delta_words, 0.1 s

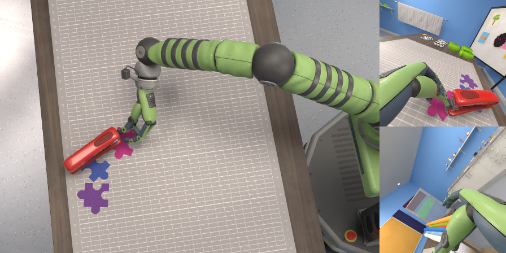R 763 1470 1028, -99 1 -13, -13 -5 99, 118, tips 15 -28 141, 23 110 144, 6 110 144. L -142 1733 503, -59 67 -45, -61 0 79, 3, tips 17 -29 146, 15 -59 144, 6 -34 83. Camera 1775, 3 96 29, 100 -3 0

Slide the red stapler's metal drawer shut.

R tipaway 0 L right 2 up 2 away 1 open 2t498510498i500499500m500500501
